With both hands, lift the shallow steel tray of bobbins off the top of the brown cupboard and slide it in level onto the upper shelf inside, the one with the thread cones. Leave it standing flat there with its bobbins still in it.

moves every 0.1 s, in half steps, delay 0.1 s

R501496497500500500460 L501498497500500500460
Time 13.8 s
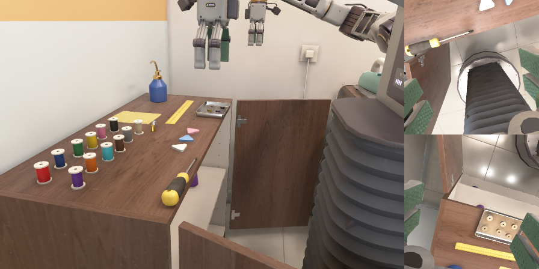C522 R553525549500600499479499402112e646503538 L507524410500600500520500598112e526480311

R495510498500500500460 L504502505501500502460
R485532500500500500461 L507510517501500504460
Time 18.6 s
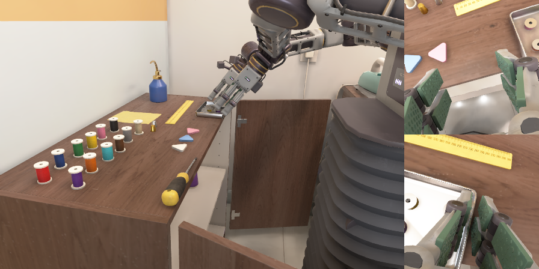C522 R514578540441580514524500597003e646509539 L518565475441580513521500598070e536489372

hold
hold
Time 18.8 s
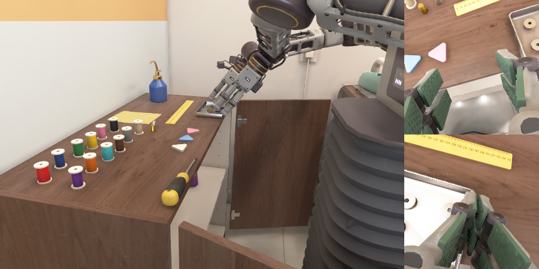C522 R514577539441580514524500597002e646509539 L518565475441580512521500598070e536489372

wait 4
R501494497
hold
hold
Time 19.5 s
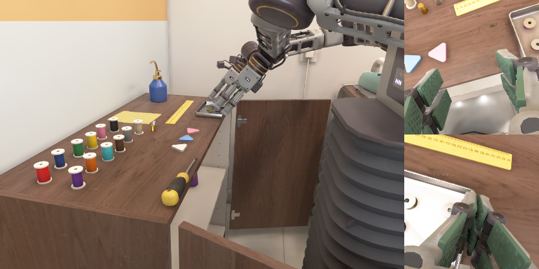C522 R514577539441580515524500597002e646509539 L518565475441580512521500598070e536489372

hold
R498496484
R492496464500498500500
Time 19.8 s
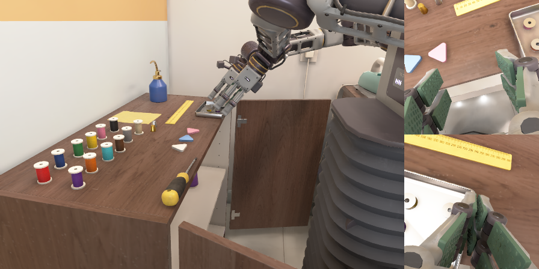C522 R514577539441580515524500597002e645509539 L518565475441580512521500598070e536489372

R487496445
R482496434500498500500
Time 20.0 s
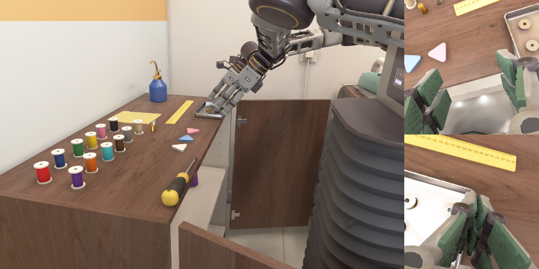C522 R513577535441580514523500597002e643508539 L518565475441580512521500598070e536489372

R480496428500496500500
R480498428
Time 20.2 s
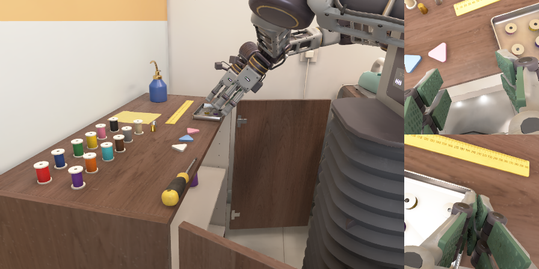C522 R510577528441580514522500597002e639506539 L518565475441580512521500598070e536489372

R485498441
R491496456
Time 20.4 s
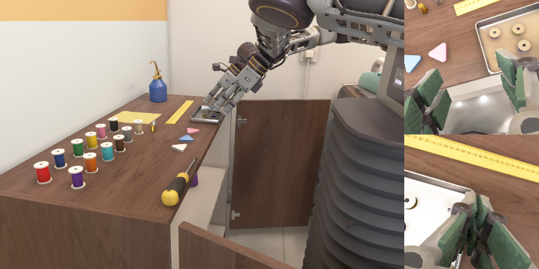C522 R508577521441580513521500598002e635505539 L518565475441580512521500598070e537489372

R497496475
hold
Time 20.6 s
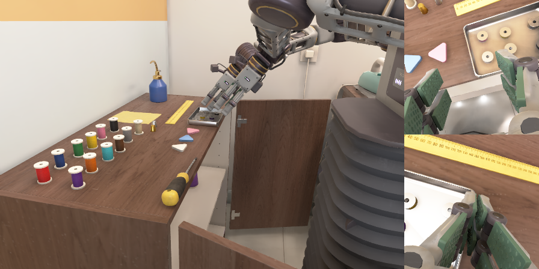C522 R507577517441580513521500598002e633505539 L518565475441580513521500598070e537489372

hold
hold
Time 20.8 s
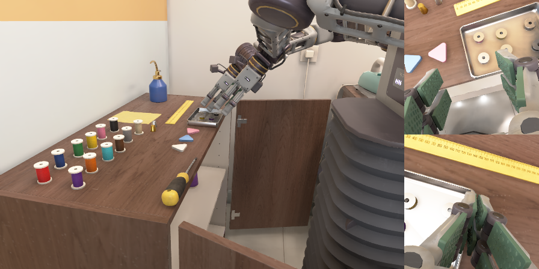C522 R507577517441580513521500598002e633505539 L518565475441580512521500598070e537489372

L482502498501500502460
L458508502501500502460
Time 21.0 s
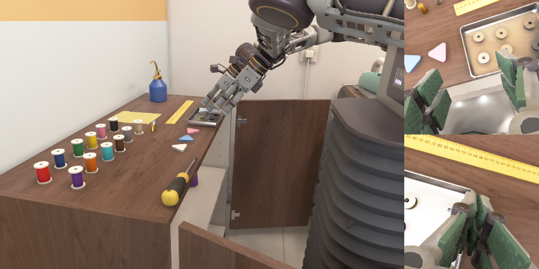C522 R507577517441580513521500598002e633505539 L517565475441580513521500598066e536489372

L433516505501500502460
L423522507501500504463
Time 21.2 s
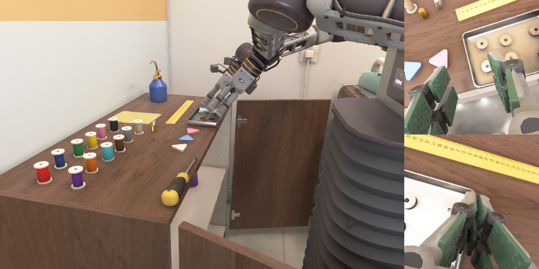C522 R507577517441580513521500598002e633505539 L510567476440579512521500598032e536491372

L434530507
L455534505
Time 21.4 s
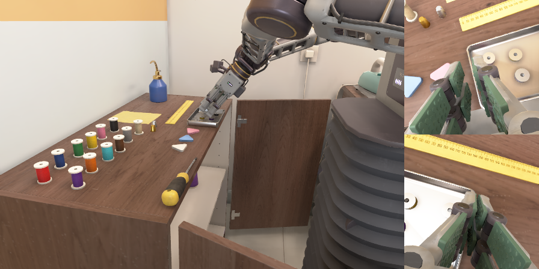C522 R507577517441580513521500598002e633505539 L502571477439579513520500598015e536494373

L477532503
L493526498
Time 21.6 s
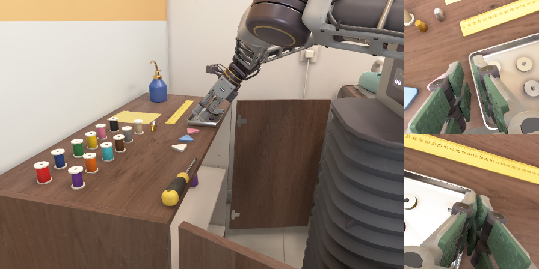C522 R507577517441580513521500598002e633505539 L499575477439579513521500598015e536497374

L501514497
hold
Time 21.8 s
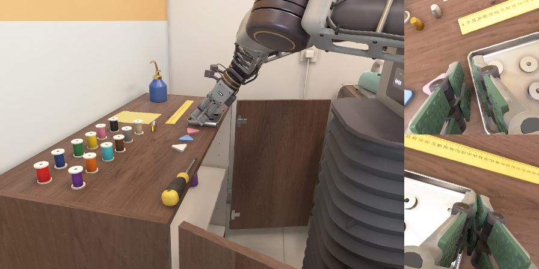C522 R507577517441580513521500598002e633505539 L499577477439578513521500598015e536498374

L501498497
L501496497500500500485
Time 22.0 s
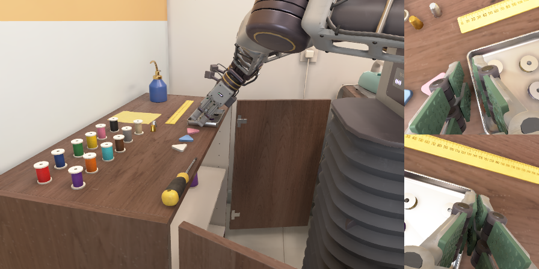C522 R507577517441580513521500598002e633505539 L499577477439578513521500598015e536498374

hold
L501494497
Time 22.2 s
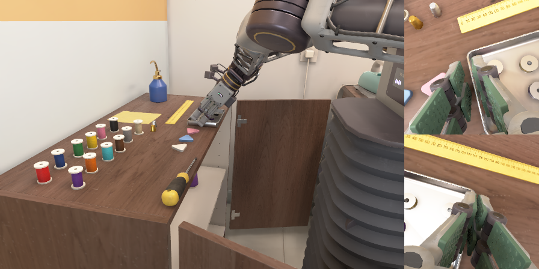C522 R507577516441580513521500598002e633505539 L499577477439579513521500598002e536498374

hold
hold
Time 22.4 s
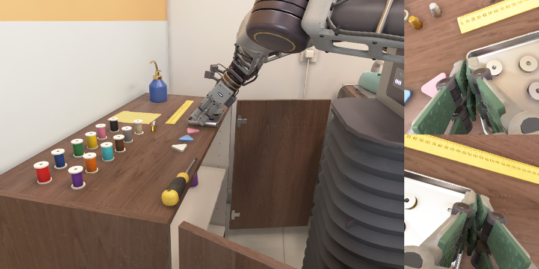C522 R507577516441580513521500598002e633505539 L498577477439579513521500598002e536498374

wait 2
R504480499 L503480497
R509462496 L509462494
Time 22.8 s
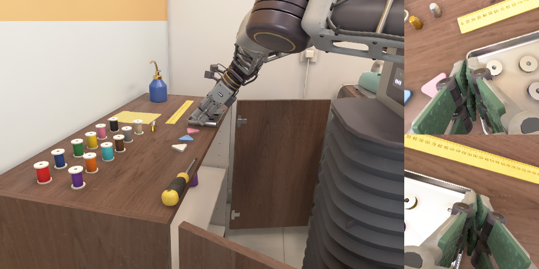C522 R507577516441580513521500598002e634505539 L499577477439579513521500598002e536498374

R527450487 L526450485
R547450477 L547450473
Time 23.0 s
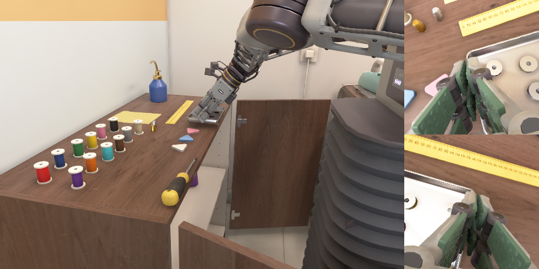C522 R508573516441580513521500598002e637505539 L500572477439578513521500598002e535494372

R570466464500498500500 L570466459
R586488455 L584486452
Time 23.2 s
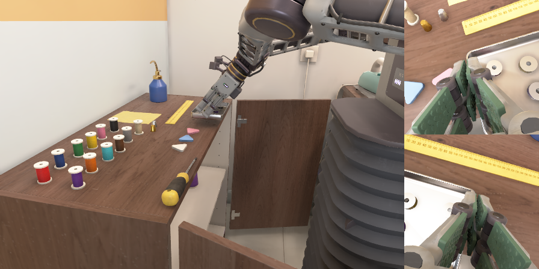C522 R514568513441579513521500598002e644507539 L506567474439578513521499598002e534490369

R590506451 L588506446
R586518451 L585518443497498499500
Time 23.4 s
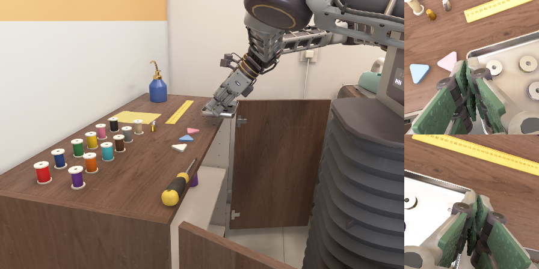C522 R524567508440579513521500598002e652511538 L515567469439578514521499598002e534487367

R571542450 L571542441
R554566451 L553566444
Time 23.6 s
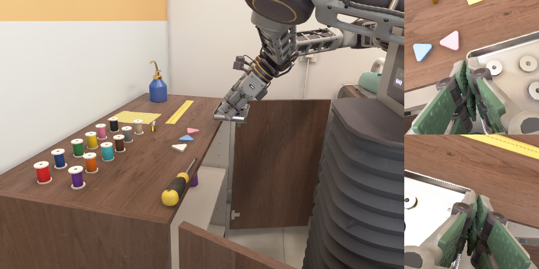C522 R532570502440579512521500598002e658513536 L524569463439578513520499598002e533487366

R531586458 L528586450
R509596464 L509596458
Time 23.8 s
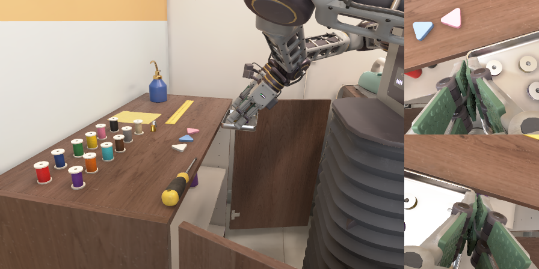C522 R537578497440579512521501598002e657513536 L529578458439578513520499598002e532490365

R500600468501498497500 L500600461
R498600468 L496600463
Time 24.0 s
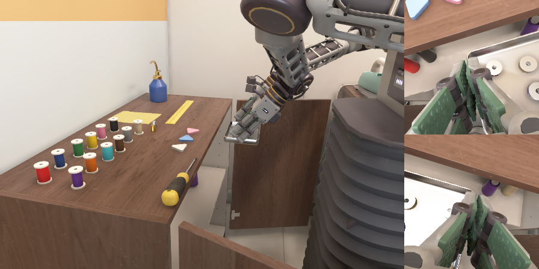C522 R537589493440579512520501598002e649512538 L529588454439579513520500598002e531495366

R498600468e403494511 L496600463
R498600468e394498503 L496600463
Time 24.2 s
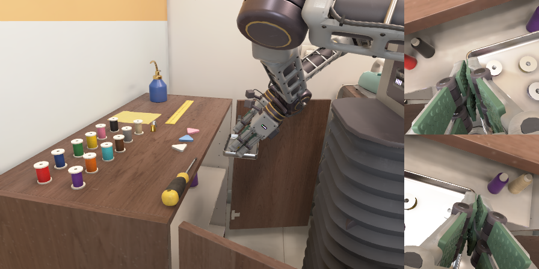C522 R536599490440579512520501598002e640511539 L528599451440579512520500598002e531500366

R496600469 L497600465
R497602467 L497600465500500500500
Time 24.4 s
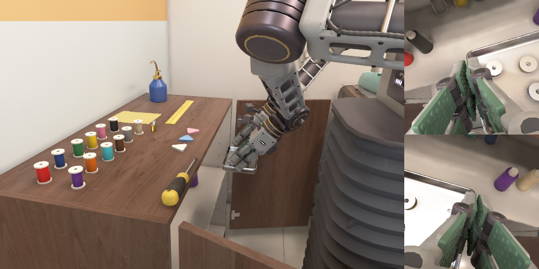C522 R536610486440579512520501598002e628512539 L528610448439579512520500598002e531506367

R497600467 L497600465
R497600467 L497598465
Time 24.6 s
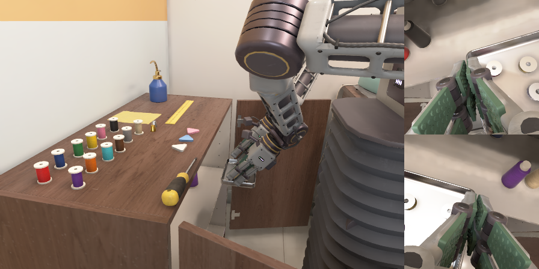C522 R535621483440579512520500598002e618516537 L527621444440579512520500598002e531512367

R497600467e412550468 L496598467
R495600465500500500500e419556463 L494598468e509574496
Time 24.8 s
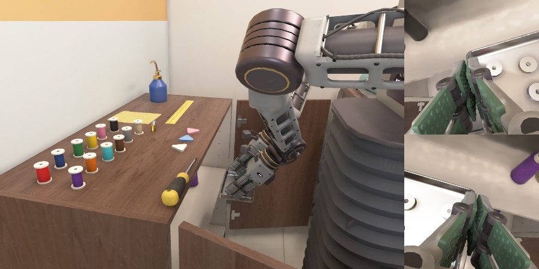C522 R535632480440579512520500598002e609521534 L526632441440579512519500598002e532519367

R483598468e425560457 L483596472e507594474
R470594473e434562453 L470592478e508606454
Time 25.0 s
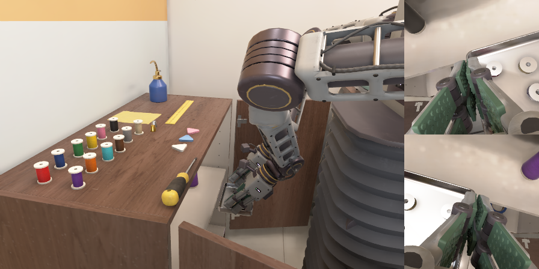C522 R533643477440579512520500598002e601528529 L525643437439579512520500598002e533528365

R445576481e453562456 L445576487e511582463
R427560490499500498500e457552457 L426560499e514562475
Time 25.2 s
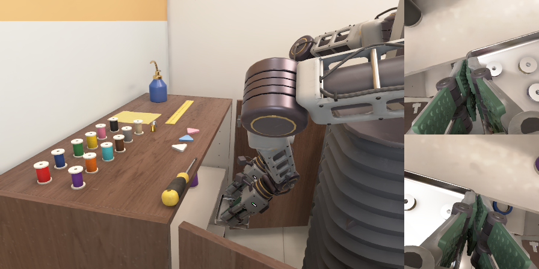C522 R529653475440579512520500598002e596534525 L521653435439579512519500598002e534538360

R413538502 L412536511e512548482
R403520506 L405518516
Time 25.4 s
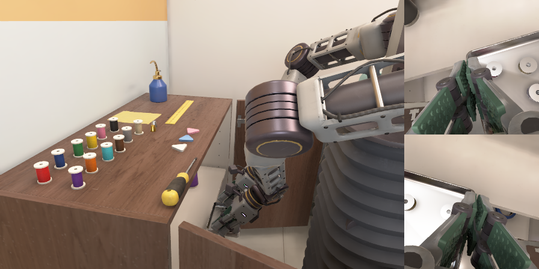C522 R520659476441580513520500598002e591538521 L512659435439579511519501598002e535543358

R400508509 L400508520
R403506511 L404504523e520528513
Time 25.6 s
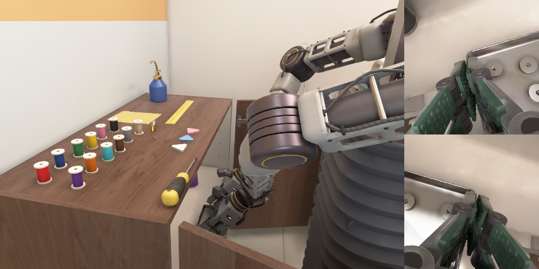C522 R509661478441580513520500598002e586539517 L501661437439579511519501598002e536545359

R415508508 L416506521503500501500e528540510
R427510505 L428510518
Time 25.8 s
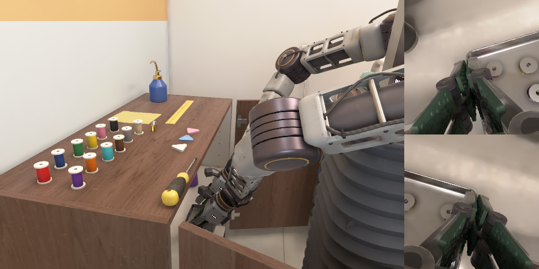C522 R498662480441580513520500598002e581540512 L490662439440579511520501598002e539549360

R444514501 L446512515
R461518498 L462514513
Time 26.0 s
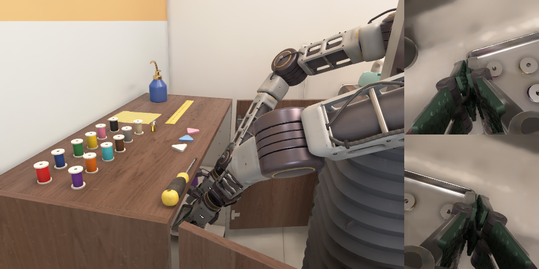C522 R491664481441580513521499598002e578541508 L482664440440579511520501598002e542552363

R477516496 L478514511
R489514494 L490510508
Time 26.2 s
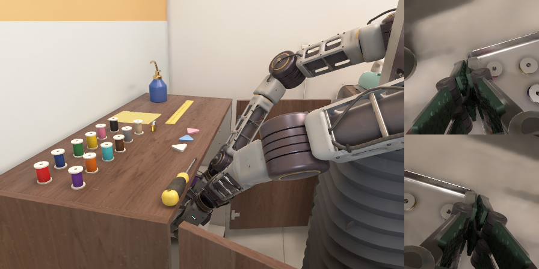C522 R487666482441580513521499598002e576543506 L478666441440579511520501598002e546555366

R496508491 L498504505
hold
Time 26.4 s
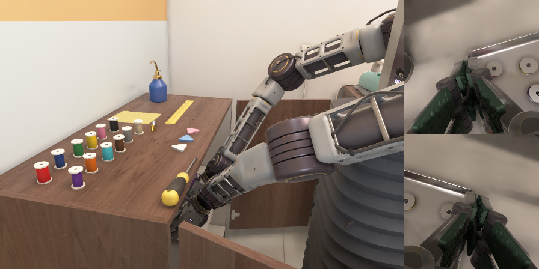C522 R485667483440579513521499598002e576544505 L477668441439579511520501598002e549556367

hold
L506496504
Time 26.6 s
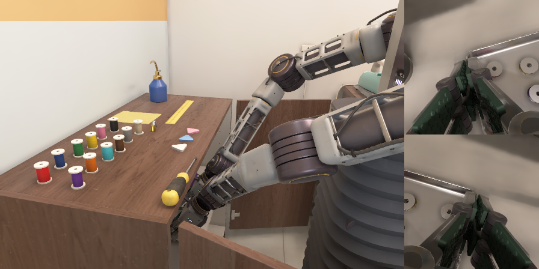C522 R485667483440579514521499598002e576544504 L477668441439579511520501598002e549556367

R503502490497498499511 L506498504503500501511
hold
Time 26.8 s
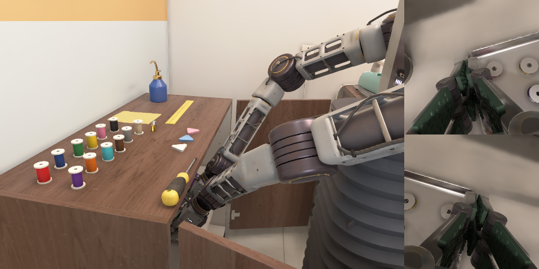C522 R485667483440579513521499598002e576544504 L477668441439578512520501598002e549556368

hold
hold
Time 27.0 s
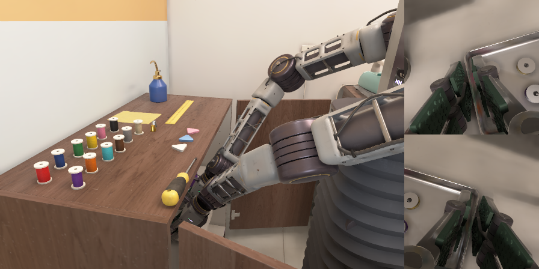C522 R485668482441580512520500598017e576544504 L477668442439578512520500598017e549557368

R504494499 L503492497
R507478497 L507478495
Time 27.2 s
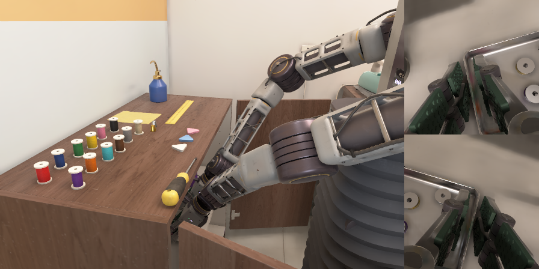C522 R486668481441580512520500598017e576544504 L477668442439578512520500598017e549556368

R512460497 L513460495
R523454497500500500540 L524454490500500500540
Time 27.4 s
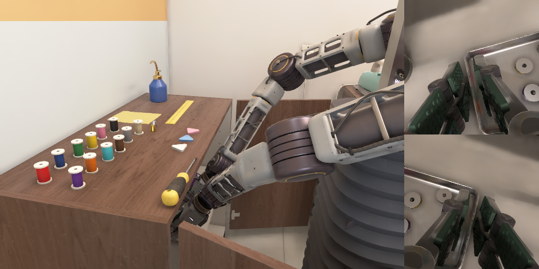C522 R487664481441580512520500598017e576541507 L478664442439578512520500598017e544553365

R543460494500500500540 L543460485499500498540
R555466493500500500540 L557464482499500498540
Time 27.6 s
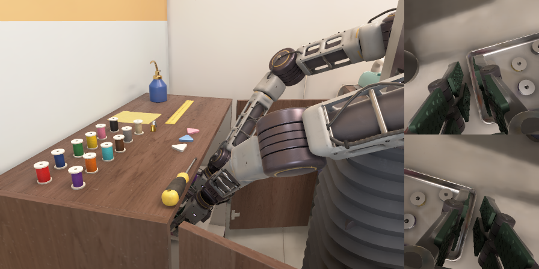C522 R491660481441580512520500598025e579538511 L482660441439578512520500598027e539548360

R568470492500500500540e529478536 L568470477500500500540
R587478491500500500540 L584478473500500500540
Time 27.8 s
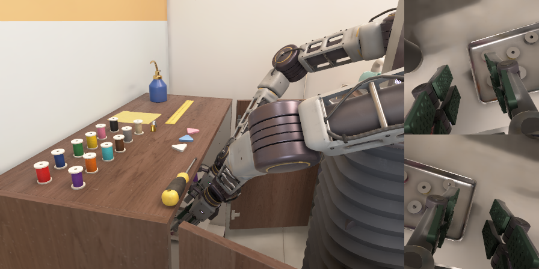C522 R498657480441580512520500598063e583535516 L489657439439578513520500598065e535544357

R603484489500500500540e557502542 L600484469500500500540
R608486489500500500530e571510543 L605486467500500500530
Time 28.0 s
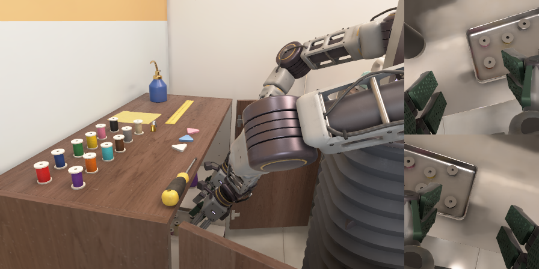C522 R509655479441580512520500598096e589535521 L500655436439578513520500598100e533542353

R601486490e563508535 L599486467
R587488491 L586488472
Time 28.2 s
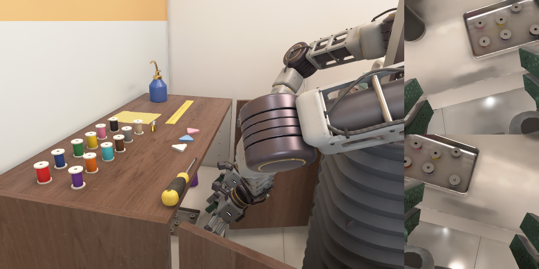C522 R520653478441580512520500598112e597535525 L510654432439578513520499598112e532542351

R562492493 L563492479
R530496495 L530496490499498498500
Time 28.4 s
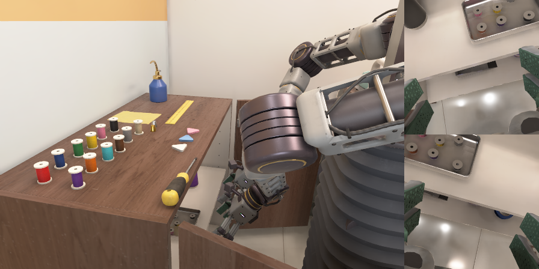C522 R527653477441580512520500598112e601535527 L518653430439578513520500598112e531542350

hold
hold
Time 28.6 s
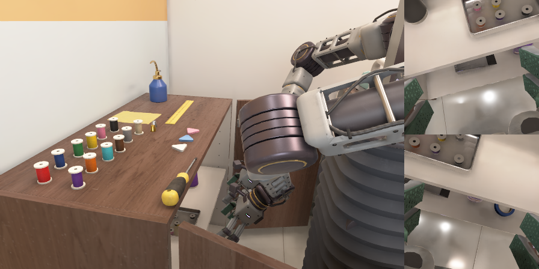C522 R528653477441580512520500598112e601535527 L518653430439578512519500598112e531542350

hold
hold
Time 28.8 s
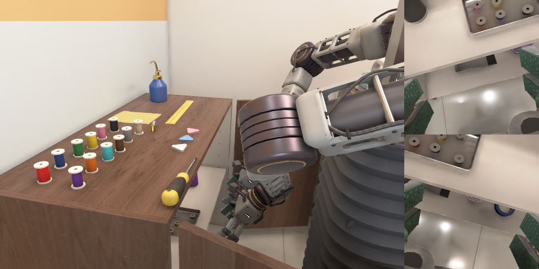C522 R528653477441580512520500598112e601535527 L518653430439578512519500598112e531542350

hold
R502498499
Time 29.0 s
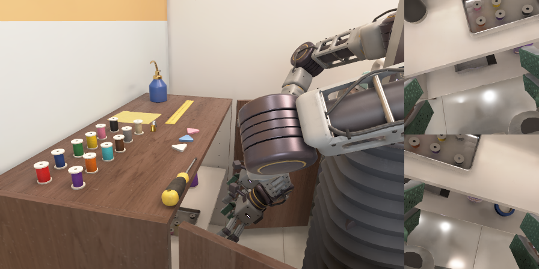C522 R528653477441580512520500598112e601535527 L518653430439578512519500598112e531542350

hold
hold
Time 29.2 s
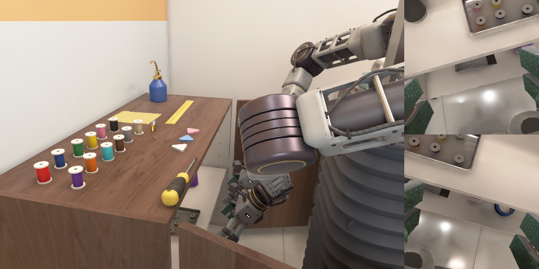C522 R528653477441580512520500598112e601535527 L518653430439579512519500598112e531542350

L501496497
hold
